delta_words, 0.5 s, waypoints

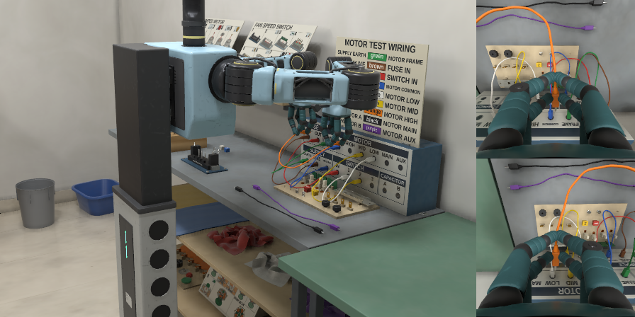R 294 418 1667, 0 100 0, -51 0 86, 0, tips 18 -3 131, 19 7 132, -19 11 131, -19 -11 130. L 207 418 1814, 0 100 0, -51 0 86, 0, tips 19 4 131, 19 -6 132, -19 -10 131, -19 11 131. Base. Camera 1437, 0 27 96, 100 -1 0

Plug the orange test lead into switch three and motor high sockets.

R left 2 up 2 away 4 tipaway 0 open 1t500527481i500461469m500463473r500536474 L left 2 away 4 tipaway 0 open 1t500473482i500539469m500537474r500463474 B501485503
